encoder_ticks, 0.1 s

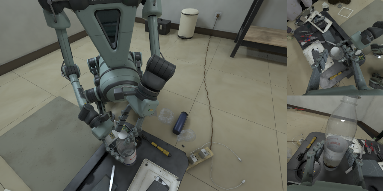R joints 1 10 -16 94 -122 29 -51, 611 -31 351, 74 60 -30, 63 -78 0, 65. L joints 35 -3 -15 93 35 -103 140, 610 -26 493, 19 -53 -83, -94 -34 0, 50. Torso joints 24. Camera 836 -11 892, -68 16 -72, 25 97 -2
2056,2162,1866,3112,659,2380,1462,65,2447,2015,1875,3101,2441,880,3646,50,24

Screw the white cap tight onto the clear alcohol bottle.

2056,2162,1865,3112,659,2380,1462,62,2454,2014,1866,3097,2432,872,3651,50,24
